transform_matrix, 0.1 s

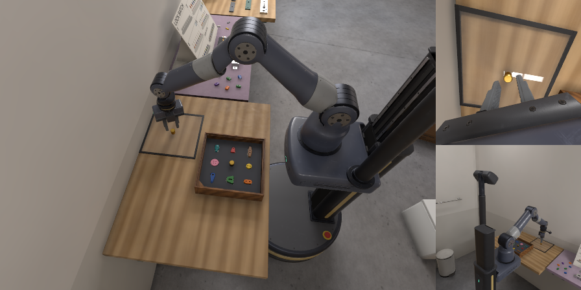R 642 -31 50, 0 0 -100, -89 -45 0, 34. Base. Camera 382 596 871, 6 -56 -83, -99 -12 1
matrix: 0.451 -0.892 -0.001 0.642 -0.892 -0.451 0.004 -0.031 -0.004 -0.001 -1.000 0.050; gripper: 0.034
base: 0.000 0.000 0.000

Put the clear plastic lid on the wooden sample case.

matrix: 0.451 -0.893 0.001 0.642 -0.893 -0.451 0.004 -0.031 -0.003 -0.003 -1.000 0.048
